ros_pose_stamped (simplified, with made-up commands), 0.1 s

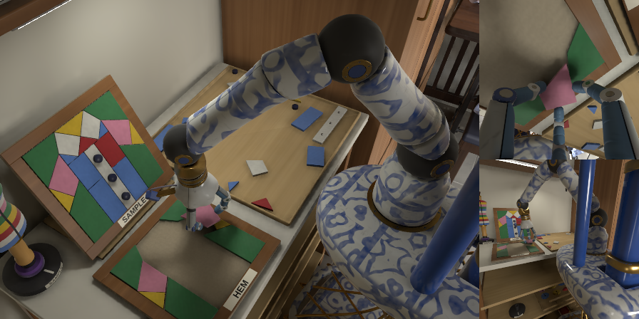R 387 309 52, 4 -14 -99, 42 -90 14, 48, tips 0 -32 146, 28 16 146, -28 16 146. Base. Camera -59 680 845, 46 -51 -73, -75 -66 -1
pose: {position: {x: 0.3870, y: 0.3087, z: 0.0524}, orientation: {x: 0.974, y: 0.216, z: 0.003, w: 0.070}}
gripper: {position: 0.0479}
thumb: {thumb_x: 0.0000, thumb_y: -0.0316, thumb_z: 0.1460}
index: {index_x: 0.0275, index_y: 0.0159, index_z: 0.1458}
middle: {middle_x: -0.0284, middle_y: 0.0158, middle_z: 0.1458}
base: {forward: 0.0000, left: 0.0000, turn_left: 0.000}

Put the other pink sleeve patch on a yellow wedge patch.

pose: {position: {x: 0.3904, y: 0.3175, z: 0.0441}, orientation: {x: 0.985, y: 0.160, z: 0.011, w: 0.072}}
gripper: {position: 0.0329}
thumb: {thumb_x: 0.0000, thumb_y: -0.0254, thumb_z: 0.1442}
index: {index_x: 0.0215, index_y: 0.0113, index_z: 0.1438}
middle: {middle_x: -0.0215, middle_y: 0.0110, middle_z: 0.1438}
base: {forward: 0.0000, left: 0.0001, turn_left: 0.000}
